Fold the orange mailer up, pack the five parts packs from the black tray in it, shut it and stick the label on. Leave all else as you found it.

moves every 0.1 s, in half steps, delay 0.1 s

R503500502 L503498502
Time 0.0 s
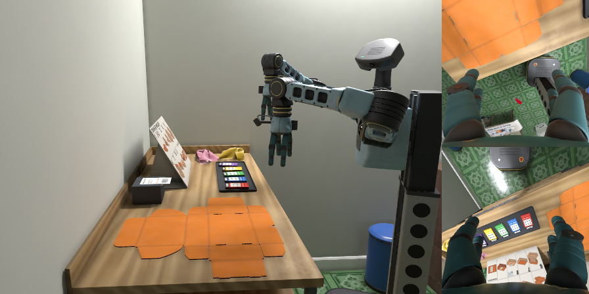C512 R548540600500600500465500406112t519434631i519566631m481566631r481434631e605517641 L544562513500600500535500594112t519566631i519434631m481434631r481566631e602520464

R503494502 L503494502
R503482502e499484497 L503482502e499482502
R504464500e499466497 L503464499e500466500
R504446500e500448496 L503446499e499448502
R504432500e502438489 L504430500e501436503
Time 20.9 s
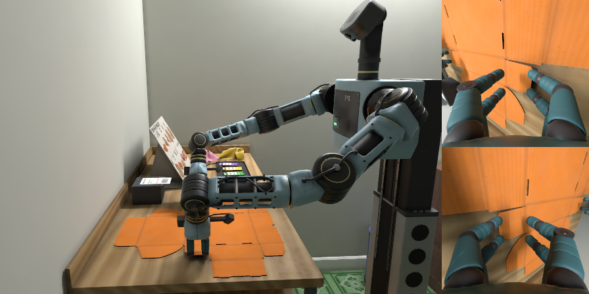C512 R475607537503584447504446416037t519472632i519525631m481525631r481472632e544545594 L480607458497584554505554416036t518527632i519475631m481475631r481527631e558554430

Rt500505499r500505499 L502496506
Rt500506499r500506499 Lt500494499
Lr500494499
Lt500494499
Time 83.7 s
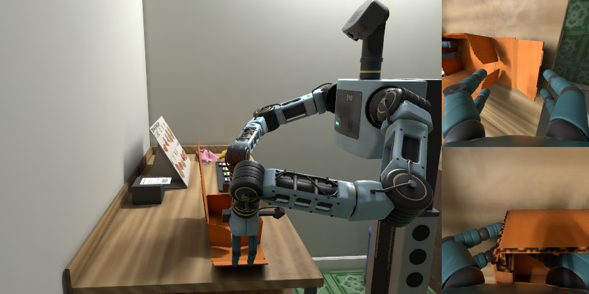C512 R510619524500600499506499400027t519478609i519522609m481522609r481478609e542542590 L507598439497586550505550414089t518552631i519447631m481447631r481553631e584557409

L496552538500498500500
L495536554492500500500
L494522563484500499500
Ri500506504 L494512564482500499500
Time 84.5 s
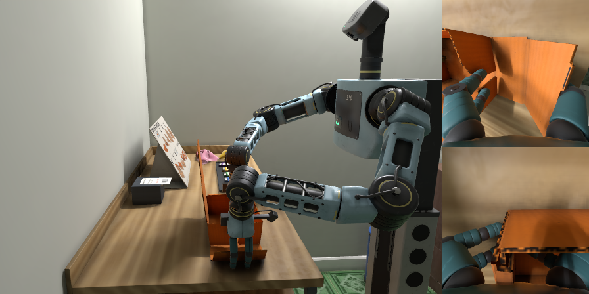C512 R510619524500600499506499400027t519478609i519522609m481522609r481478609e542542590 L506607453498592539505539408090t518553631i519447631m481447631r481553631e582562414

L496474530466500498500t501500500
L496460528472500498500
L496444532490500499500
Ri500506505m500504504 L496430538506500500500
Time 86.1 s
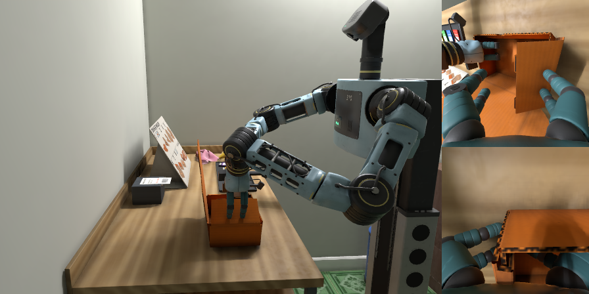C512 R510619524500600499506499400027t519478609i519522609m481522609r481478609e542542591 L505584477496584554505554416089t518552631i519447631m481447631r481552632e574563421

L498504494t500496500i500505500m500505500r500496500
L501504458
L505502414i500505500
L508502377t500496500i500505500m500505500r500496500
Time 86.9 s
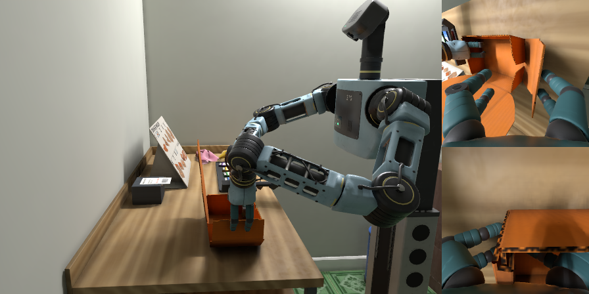C512 R510619524500600499506499400028t519478609i519522609m481522609r481478609e542542591 L507584454496583555505555417077t518549631i519455631m481455631r481546631e581560413

Rm500504503 L544536371t500497500i500499500m500500499r500499500
Ri500509505 L539562393t500501500i500495500m500495500
L531582422t500506500r500510500
L518586467i500494500
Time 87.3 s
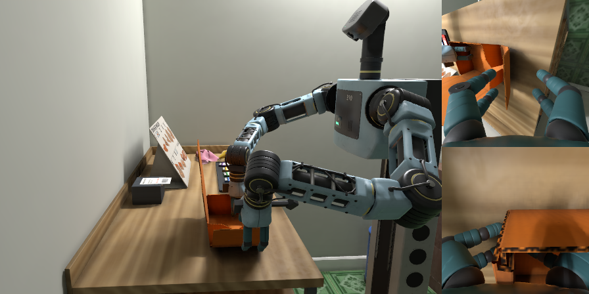C512 R510619524500600499506499400028t519478609i519522609m481522609r481478609e542542591 L514590435496583555505555417067t518543632i519460631m481460631r481540632e590556406

L506576508
L501540546
L494504570
L493476589i500498500
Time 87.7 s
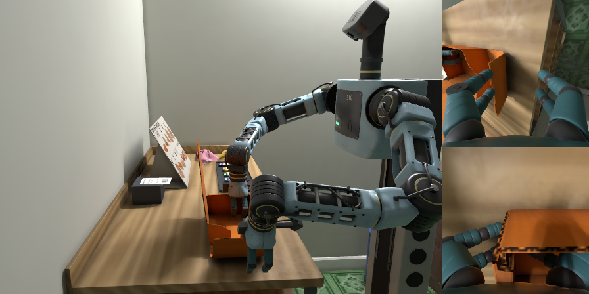C512 R510619524500600499506499400028t519478609i519522609m481522609r481478609e542542591 L516600435496583555505555417070t518544631i519457631m481456631r481544631e593559406

L492466595
L492468597
L492474601
L490486601
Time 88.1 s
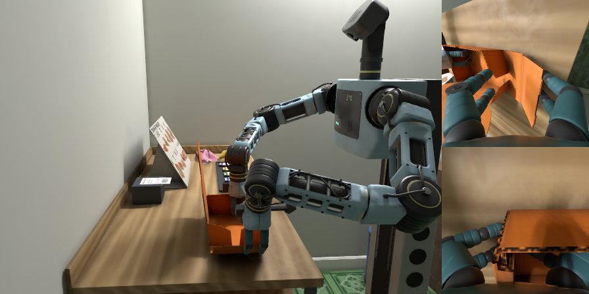C512 R510619524500600499506499400028t519478609i519522609m481522609r481478609e542542591 L515596449496584554505554416072t518544631i519456631m481456631r481544631e592561408

L490494599
L493498575
L495500546
Ri500510505 Lr500498500
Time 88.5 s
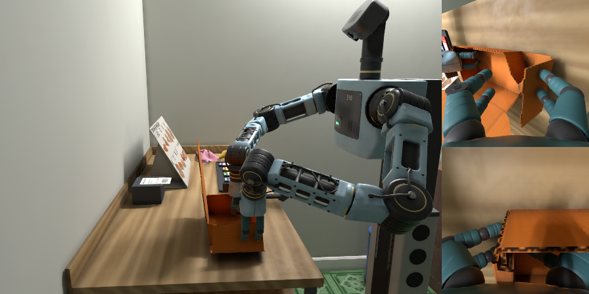C512 R510619524500600499506499400028t519478609i519522609m481522609r481478609e542542591 L514594462496584554505554416074t518546631i519456631m481456631r481546631e588564412

hold
Lt500497500r500497500
hold
Lr500497500
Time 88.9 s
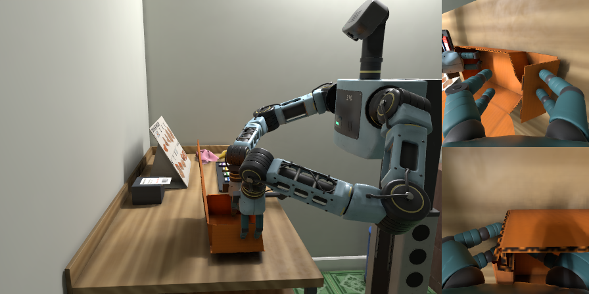C512 R510619524500600499506499400028t519478609i519522609m481522609r481478609e542542591 L514594464496584554505554416073t518545631i519456631m481456631r481545631e587564413

Lr500497500
L498502498t500497500
L499506476
L495510450r500497501
L484516433498500500500
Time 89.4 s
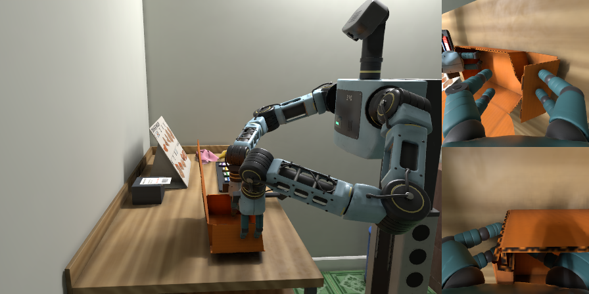C512 R510619524500600499506499400028t519478609i519522609m481522609r481478609e542542591 L514594463496584554505555416072t518544631i519456631m481456631r481544631e587564413

L472524430t501499500
L464536442494500498500
L465548458492500498500t500501500r500501500
L470552476
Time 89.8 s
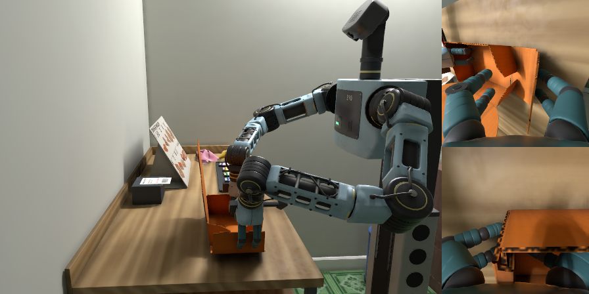C512 R510619524500600499506499400028t519478609i519522609m481522609r481478609e542542591 L511597453497584554505554416070t519542631i519456631m481456631r481542632e587562412

L477550487492500500500t499502500
Rm500503503 L486536497r500502499
Ri500509506 Lt500501500
hold
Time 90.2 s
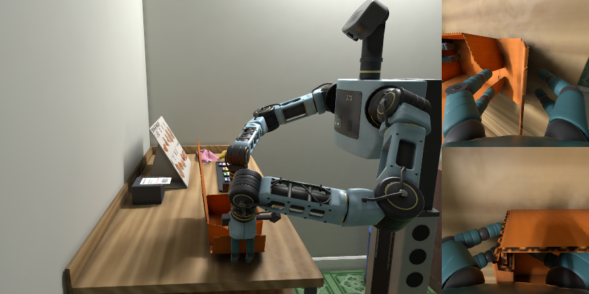C512 R510619524500600499506499400028t519478609i519522609m481522609r481478609e542542591 L507605450497586551505551414072t518544631i519456631m481456631r481543631e584563414

L498504500
hold
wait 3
L498508508498500500500
L497514514
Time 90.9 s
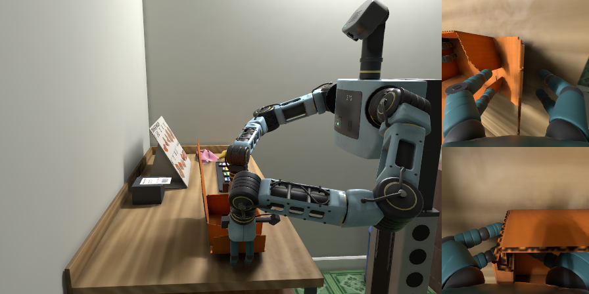C512 R510619524500600499506499400028t519478609i519522609m481522609r481478609e542542591 L507606450497586550505550414072t519544631i519456631m481456631r481544631e584563414

L496518526494500498500
L496514532492500498500
L496510538490500499500
L496506538488500499500
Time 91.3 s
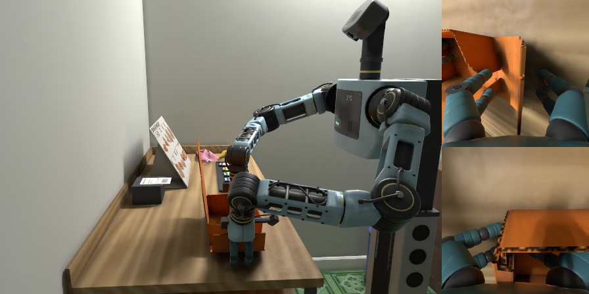C512 R510619524500600499506499400028t519478609i519522609m481522609r481478609e542542591 L506608453497588548505548413072t519544631i519456631m481456631r481544631e583564415

L496502534488500499500
L496500528486500499500
L497494522478500499500i500501500
L497488522468500498500
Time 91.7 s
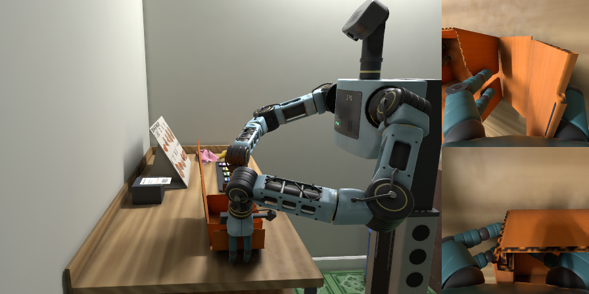C512 R510619524500600499506499400028t519478609i519522609m481522609r481478609e542542591 L506608458497591542506542410072t519544631i519456631m481456631r481544631e581565417

L497480524460500496500
L496478528454500497500
L496476532452500497500i500499500
L496474534454500497500
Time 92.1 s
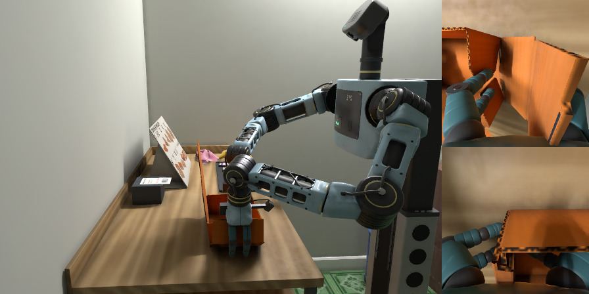C512 R510619524500600499506499400028t519478609i519522609m481522609r481478609e542542591 L506606461499597525506525403071t519544631i519457631m481456631r481544631e577564419

L496470534470500498500i500498500
L496466534490500499500
L494464534514500501500r500499501
L496462534532500502500i500498500
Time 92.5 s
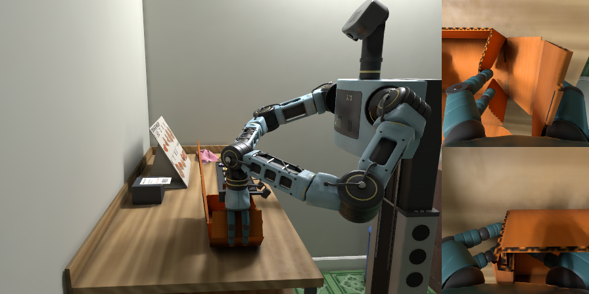C512 R510619524500600499506499400028t519478609i519522609m481522609r481478609e542542590 L506602465499600506506506400071t519544631i519457631m481457631r481544631e570562424

L496464536544500503500r500499500
Ri500510506 L496468536550500503500
L496474534550500503500i500500499
L496480528548500503500i500501500r500499500
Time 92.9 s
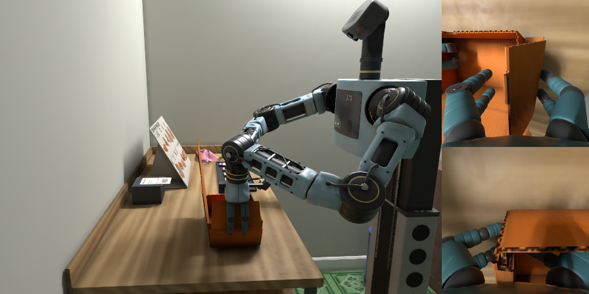C512 R510619524500600499506499400028t519478609i519522609m481522609r481478609e542542591 L505596471498597525506525403073t519545631i519455631m481456631r481545631e571563423

L495488520536500502500t500499500
hold
Lt500498500
Lr500498500
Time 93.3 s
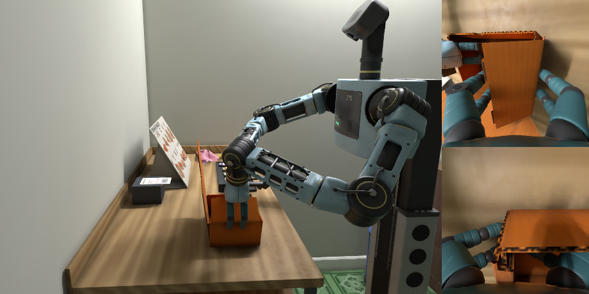C512 R510619524500600499506499400028t519478609i519522609m481522609r481478609e542542591 L505593475497589545505545411072t519545631i519456631m481456631r481545631e574565423

hold
Lt500498501
L500498494r500498501
L502482460506500502500
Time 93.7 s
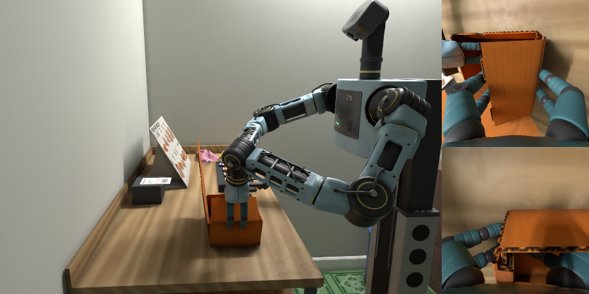C512 R510619524500600499506499400028t519478609i519522609m481522609r481478609e542542591 L505593475497589546505546411072t519544631i519456631m481456631r481544631e574565423

L505464418512500501500t500499500
L509452383516500501500r500499500
L514452365516500501500r500500499
L525466358t500501500
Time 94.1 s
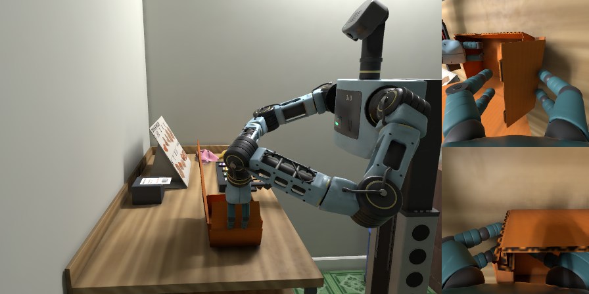C512 R510619524500600499506499400028t519478609i519522609m481522609r481478609e542542590 L506589466496586550505550414070t519543631i519456631m481456631r481543632e578563418

L535488360506500500500r500501500
L546524375r500501500
L550558399
L539580447
